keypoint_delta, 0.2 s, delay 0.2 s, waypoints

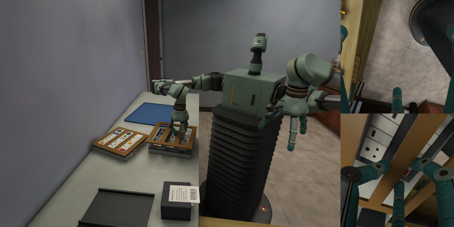R 45 539 881, 0 100 0, 97 0 -26, 36, tips 0 -21 147, 23 17 150, -23 17 150. L 409 363 580, 0 100 0, -69 0 72, 142, tips 0 82 147, 71 -41 147, -71 -41 147. Base. Camera 658, -1 43 90, 100 1 0

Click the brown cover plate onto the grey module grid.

R500499500514501496486501504t500515493i496492498m504492498 L500500500500500500500500500 B472478501
